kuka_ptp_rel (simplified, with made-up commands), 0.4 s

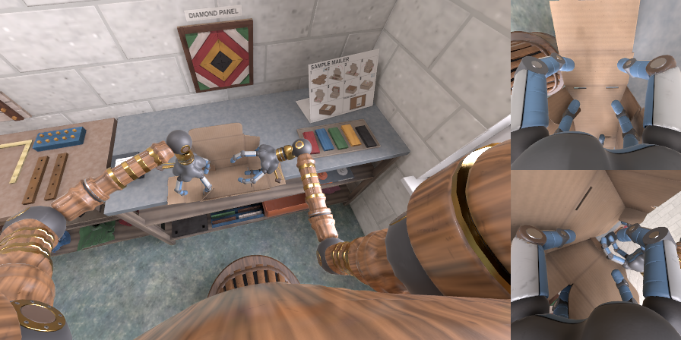R joints 72 5 -67 96 69 -89 -81, 588 -60 891, 15 89 -43, 7 42 90, 106, tips 0 -62 178, 63 0 179, 0 64 179, -65 0 179. L joints 49 55 -103 107 51 -92 -75, 573 154 868, 1 6 -100, 74 67 4, 110, tips 0 65 179, 64 0 179, 0 -65 178, -65 -1 178. Torso joints 465. Base. Camera 96 -13 1694, 49 -11 -86, -22 -97 0

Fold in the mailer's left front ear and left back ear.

R: PTP_REL {A1 0.02, A2 -0.03, A3 -0.01, A4 0.04, A5 -0.05, A6 -0.01, A7 0.01}
R: GRIP(133.3)
R: SET_thumb({thumb_x 0.0, thumb_y 1.1, thumb_z 0.1})
L: PTP_REL {A1 -0.47, A2 -0.14, A3 0.17, A4 -0.05, A5 -0.06, A6 -0.15, A7 0.32}
L: GRIP(98.2)
L: SET_thumb({thumb_x 0.0, thumb_y -6.7, thumb_z 0.1})
L: SET_index({index_x -6.6, index_y 0.0, index_z 0.1})
L: SET_middle({middle_x 0.3, middle_y 8.0, middle_z 0.4})
L: SET_ring({ring_x 8.2, ring_y 1.2, ring_z 0.5})
